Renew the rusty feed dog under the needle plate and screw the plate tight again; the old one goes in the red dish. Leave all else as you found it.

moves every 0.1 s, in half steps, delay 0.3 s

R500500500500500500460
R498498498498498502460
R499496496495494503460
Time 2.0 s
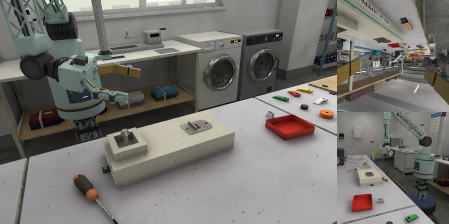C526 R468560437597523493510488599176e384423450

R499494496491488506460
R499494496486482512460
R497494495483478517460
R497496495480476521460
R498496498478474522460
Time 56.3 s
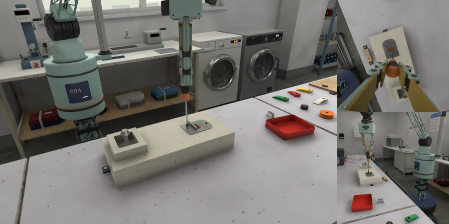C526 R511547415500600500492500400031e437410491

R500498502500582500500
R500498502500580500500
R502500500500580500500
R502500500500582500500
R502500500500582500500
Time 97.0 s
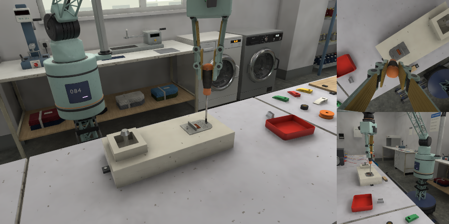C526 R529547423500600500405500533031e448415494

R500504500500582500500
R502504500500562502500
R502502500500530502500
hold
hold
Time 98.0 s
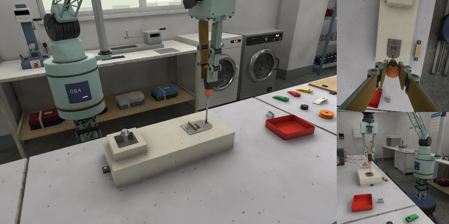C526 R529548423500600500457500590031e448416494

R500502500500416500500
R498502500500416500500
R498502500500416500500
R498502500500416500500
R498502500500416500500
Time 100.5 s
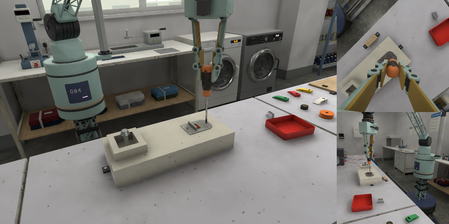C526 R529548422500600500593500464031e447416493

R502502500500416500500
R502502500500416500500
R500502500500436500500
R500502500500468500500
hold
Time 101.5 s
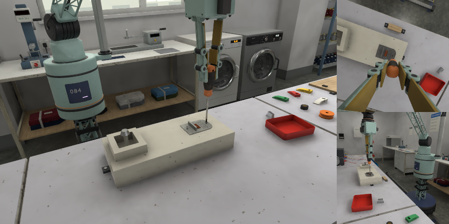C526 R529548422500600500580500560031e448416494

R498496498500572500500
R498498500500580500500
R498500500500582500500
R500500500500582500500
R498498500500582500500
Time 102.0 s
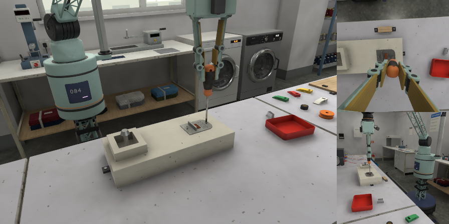C526 R529547422500600500598500517031e448416494

R498498502500580502500
R498498502500580500500
R500500500500580500500
R498500500500582500500
R500500502500582500500
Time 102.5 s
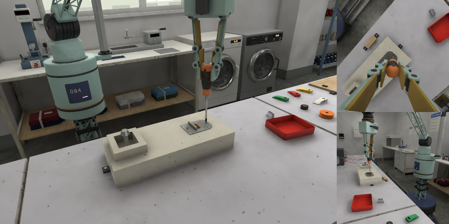C526 R528547422500600500583500445031e447416494

R500500502500580500500
R500500502500580500500
R500500502500582500500
R500498502500582500500
R500498502500580500500
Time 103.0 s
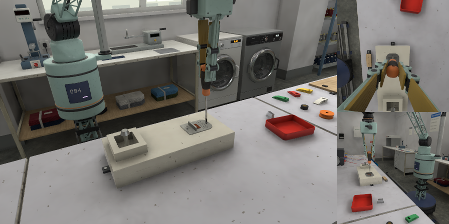C526 R528547422500600500523500403031e447415494

R500500502500580500500
R500500502500580500500
R500500502500582500500
R502500502500582500500
R502500500500582500500
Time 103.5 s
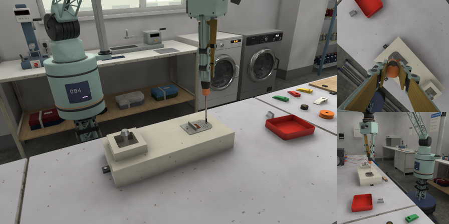C526 R528547423500600500449500414031e447415494

R502500500502580500500
R502500500500580500500
R502500500500580500500
R502498502500582500500
R500500500500582500500
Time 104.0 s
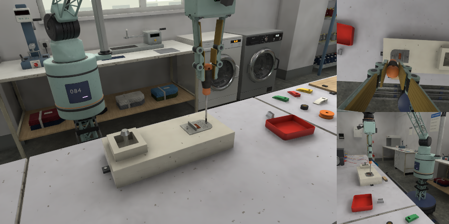C526 R529547423500600500404500472031e447415494

R502502500500580500500
R502504498500580500500
R502504498500582500500
R500504500500582500500
R500504500500580500500
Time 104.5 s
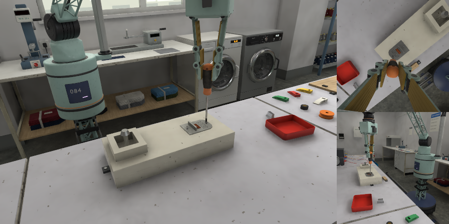C526 R529547423500600500411500546031e448415494

R500504498500562500500
R500502498500530500500
R500502500500508500500
hold
hold
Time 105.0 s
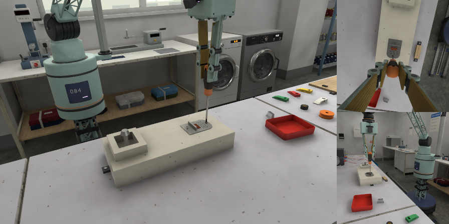C526 R529548423500600500458500591031e448416494

R500502500500464500500
R500502500500430500500
R500502502500416500500
R498502502500416500500
R498502502500416500500
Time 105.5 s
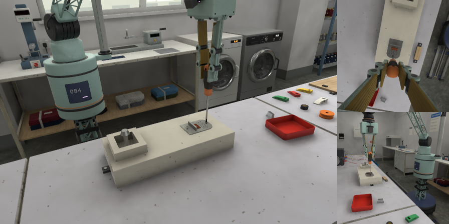C526 R529548423500600500451500587031e448416494

R498502500500416500500
R498502500500416500500
R498502500500416500500
R498502500500416502500
R500502498500416502500
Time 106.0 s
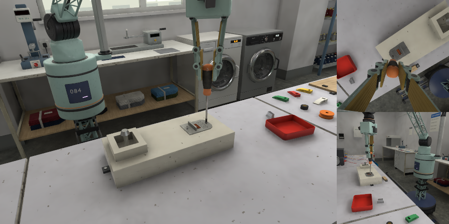C526 R529548423500600500402500519031e447415494

R500502498500416502500
R498502498500418500500
R498502500500418500500
R498502500500416500500
R500502498500416502500
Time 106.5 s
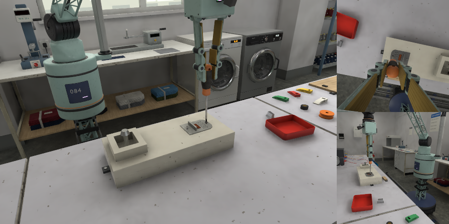C526 R528548423500600500417500444031e447415494

R500502498500416502500
R500502498500416500500
R498502498500416500500
R500502498500416500500
R502502498500418500500
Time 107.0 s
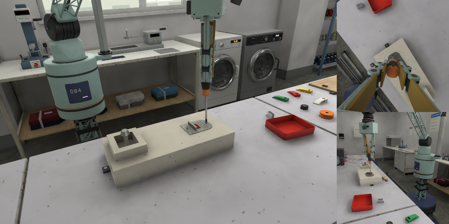C526 R528548423500600500480500402031e447415494

R500502500498418500500
R500502500498416500500
R502502498500416500500
R502502498500416500500
R502502498500416500500
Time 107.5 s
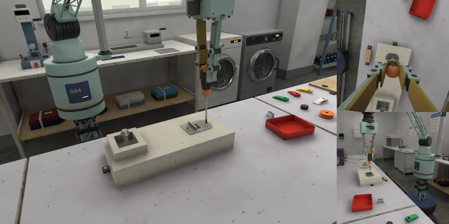C526 R528548422500600500554500416031e447415494

R502502500498416500500
R502502498500418500500
R502502500500418500500
R502502500500416500500
R502502500500416500500
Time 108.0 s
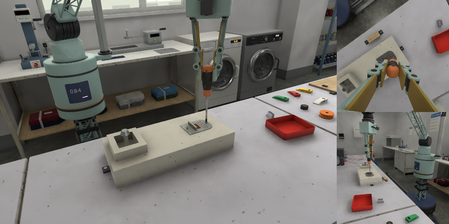C526 R529548422500600500598500479031e447416494

R502502500500416500500
R500502500500436500500
R500502500500468500500
hold
hold
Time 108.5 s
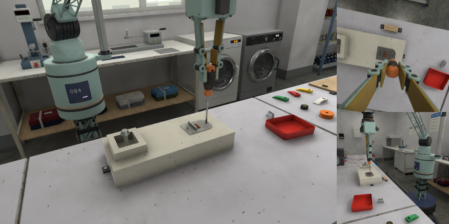C526 R529548422500600500585500553031e448416494

hold
R500500500500518500500
R500496500500536500500
R500496500500556500500
R500496500500572500500
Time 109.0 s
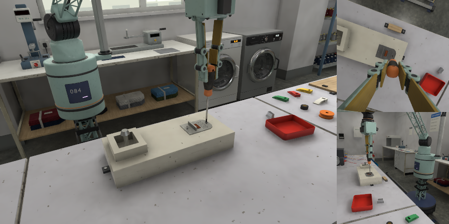C526 R529548422500600500581500559031e448416494

R498498498500580500500
R498498500500582502500
R498500500500582500500
R500500500500580500500
R498498500500580500500
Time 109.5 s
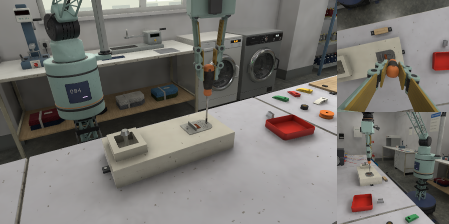C526 R529547422500600500600500502031e447416494

R498498500500582500500
R498500502500582500500
R500500502500580500500
R500500502500580502500
R500500502500580502500
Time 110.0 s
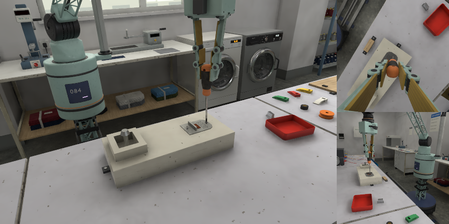C526 R528547422500600500574500432031e447415494

R500500502500582500500
R498500502500582500500
R498498502500580500500
R500500502500580500500
R502500502500582500500
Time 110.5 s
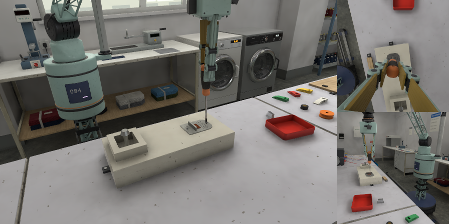C526 R528547423500600500507500400031e447415494

R502500500500582500500
R500500500500580500500
R500500502500580500500
R502500502500582500500
R502498500500582500500
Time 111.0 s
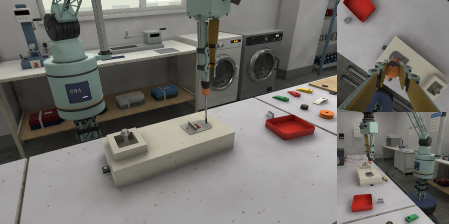C526 R528547423500600500437500423031e447415494

R502500500500580500500
R502500500500580500500
R502500500500580500500
R502500500500582500500
R502502500500582500500
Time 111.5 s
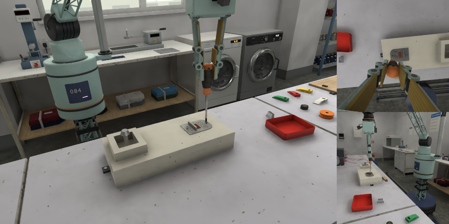C526 R529547423500600500401500487031e447415494

R502502500500580500500
R500504500500580500500
R500504500500582500500
R500504498500582500500
R500504498500562500500
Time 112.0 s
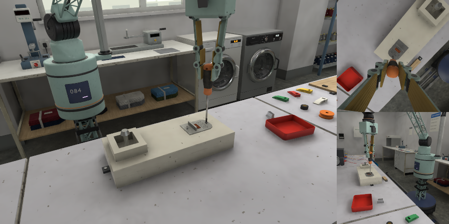C526 R529547423500600500419500559031e448416494

R500504500500530500500
hold
hold
R500504500500464500500
R500504500500430500500
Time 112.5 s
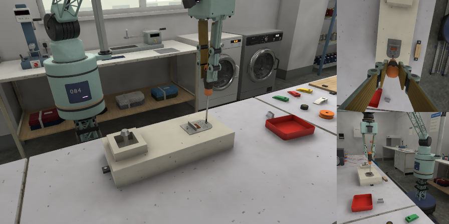C526 R529548423500600500459500591031e448416494

R498502500500416500500
R498502500500414500500
R498502502500414500500
R500502502498414500500
R500502500498416500500
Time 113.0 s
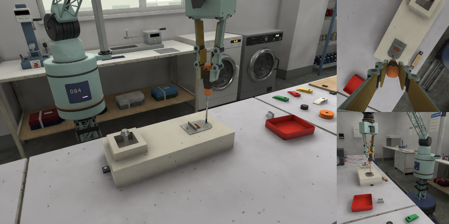C526 R529548423500600500422500562031e448416494

R498502500500416500500
R498502498500416500500
R498502500500416500500
R498502500498416500500
R500502498500416502500
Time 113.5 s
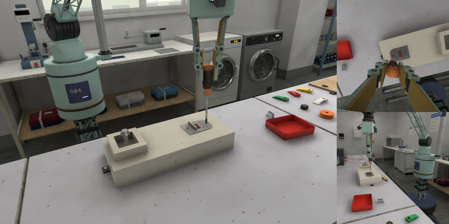C526 R529548423500600500401500488031e447415494

R498502498500418500500
R500502498500418500500
R498502500498416500500
R500502500498416500500
R500502498500416500500
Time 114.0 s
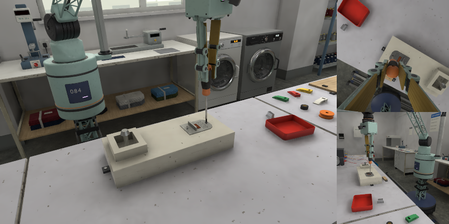C526 R528548423500600501438501422031e447416494

R500502498500416500500
R500502498500416500500
R500502498498418500500
R500502498500418500500
R502502498500416500500
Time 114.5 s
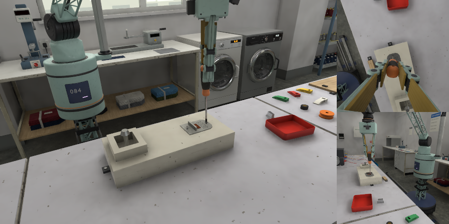C526 R528548423500600500511500401031e447415494

R502502498500416500500
R502502500498416500500
R502502500498416500500
R502502500500416500500
R502502498500416500500
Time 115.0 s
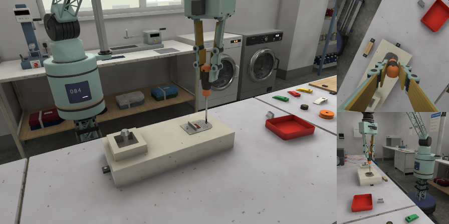C526 R529547422500600500578500437031e447416493

R502502498500418500500
R500502500500418500500
R502502500500416500500
R502502500500416500500
R502502500500436500500
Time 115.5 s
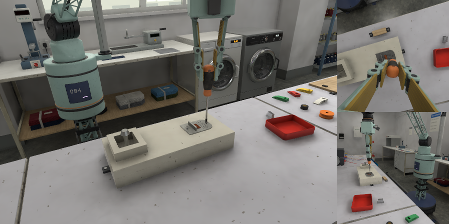C526 R529547422500600500599500510031e448416494

R500504500500470500500
hold
R500504500500500500500
hold
R500502500500508500500
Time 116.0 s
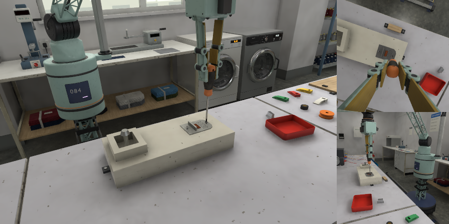C526 R529547422500600500581500559031e448416494

R500498500500524500500
R500496500500546500500
R498496498500566500500
R498496500500578500500
R498498500500582500500
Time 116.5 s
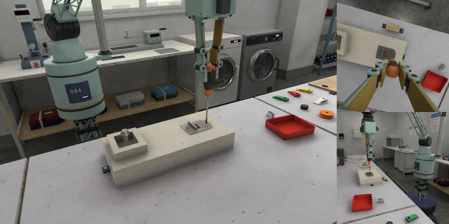C526 R529547422500600500587500549031e448416494

R498500500500580500500
R498500500500580500500
R500498500500580500500
R500498500500580500500
R498500500500582500500
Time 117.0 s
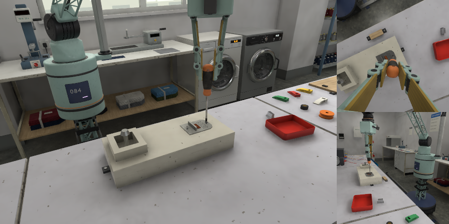C526 R529547422500600500598500479031e447416494

R498500502500582500500
R498500502500580500500
R500500502500580502500
R500500502500582502500
R500500502500582500500
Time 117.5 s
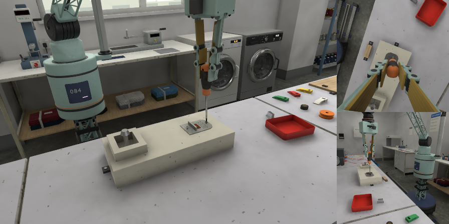C526 R528547422500600500557500418031e447415494

R500500502500580500500
R500498500500580500500
R500500502500580500500
R500500502500582500500
R500500502500582500500
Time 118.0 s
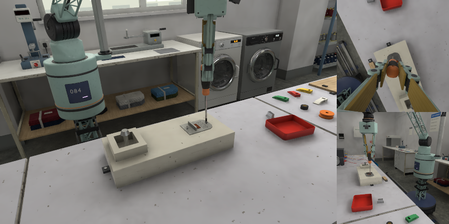C526 R528547423500600500485500401031e447415494

R502500500500582500500
R502498500500580500500
R502500502500580500500
R500500502500580500500
R502500500500580500500
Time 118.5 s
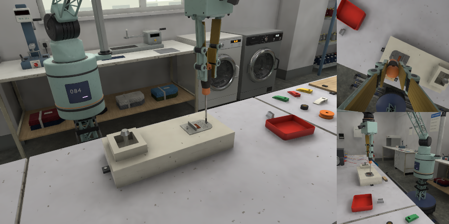C526 R528547423500600500421500439031e447415494

R502498500500582500500
R502500500500582500500
R502500500500582500500
R502502498500580500500
R500504500500580500500
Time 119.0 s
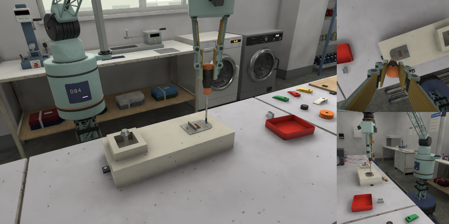C526 R529547423500600500401500510031e447415494

R500504500500580500500
R500504498500582500500
R502504498500576500500
R500504498500548500500
hold
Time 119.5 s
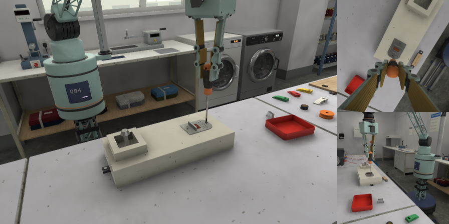C526 R529547423500600500435500576031e448415494

hold
hold
R500502502498464500500
R500502502500430500500
R500502502500416500500
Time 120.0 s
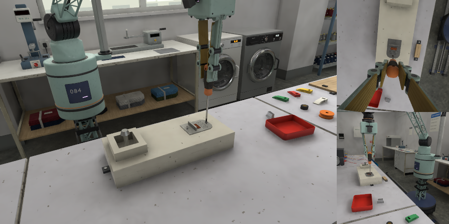C526 R529547423500600500459500591031e448416494

R500502500500416500500
R498502500500416500500
R498502500500416500500
R498502500500416500500
R498502502498416500500
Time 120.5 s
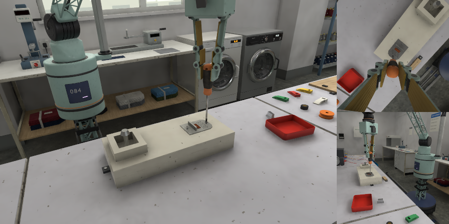C526 R529547423500600500413500549031e448415494

R498502500498416500500
R498502500500416502500
R500502498500416502500
R500502498500418500500
R498502498500418500500
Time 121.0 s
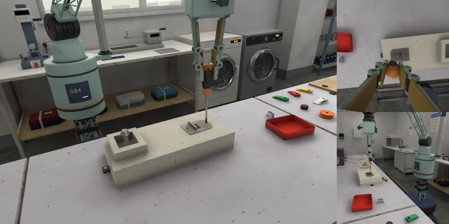C526 R528547423501600500404500473031e447415495

R498502498500416500500
R500502498498416500500
R500502500498416500500
R500502498500416500500
R500502498500416500500
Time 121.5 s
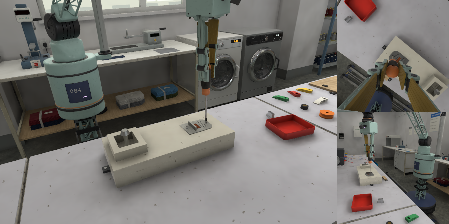C526 R528547423500600501451501413031e447415494

R500502498500418500500
R500502500498418500500
R500502498498416500500
R500502498500416500500
R502502498500416500500
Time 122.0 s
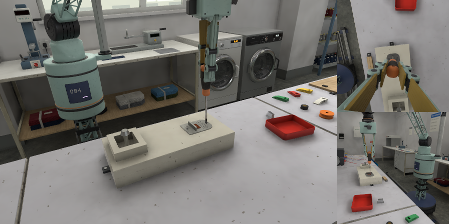C526 R528547422500600500526500403031e447416494

R502502498500418500500
R502502500498418500500
R502502498500416500500
R502502500500416500500
R502502500500416500500
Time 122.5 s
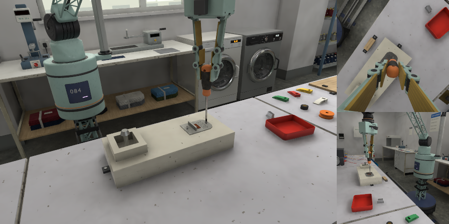C526 R529547422500600500586500450031e447416494

R502502500500416500500
R502502500500416500500
R502502500500418500500
R500502500500436500500
R500502500500468500500
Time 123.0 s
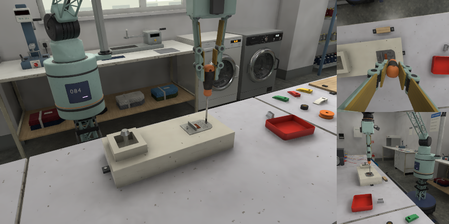C526 R529547422500600500597500526031e448416494

hold
hold
R500496500
R500490500500506500500
R500488500500534500500
